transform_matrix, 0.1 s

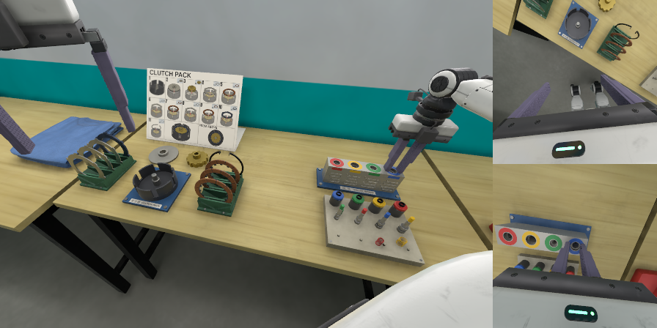R 361 -647 99, 0 0 -100, -62 -79 -1, 25. L 493 87 350, 0 0 -100, 0 -100 0, 128. Base. Camera 146 -36 516, 68 -32 -66, -43 -91 0
right matrix: 0.786 -0.619 0.003 0.361 -0.619 -0.786 0.004 -0.647 0.000 -0.005 -1.000 0.099; gripper: 0.025
left matrix: 1.000 0.000 0.002 0.493 0.000 -1.000 0.000 0.087 0.002 0.000 -1.000 0.350; gripper: 0.128
base: 0.000 0.000 0.000

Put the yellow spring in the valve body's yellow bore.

right matrix: 0.786 -0.619 0.003 0.353 -0.619 -0.786 0.004 -0.640 -0.001 -0.005 -1.000 0.108; gripper: 0.028
